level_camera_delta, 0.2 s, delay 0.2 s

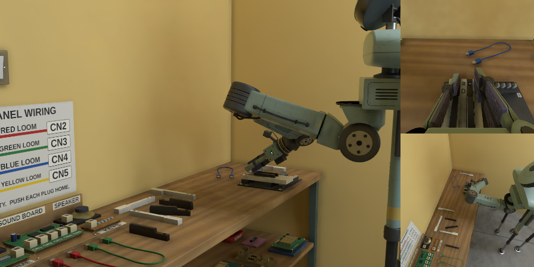R 197 375 1805, -70 57 43, 52 -1 85, 30. Base. Camera 440, 0 14 99, 100 0 0

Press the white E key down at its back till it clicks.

R499480498498502498509 B500500500
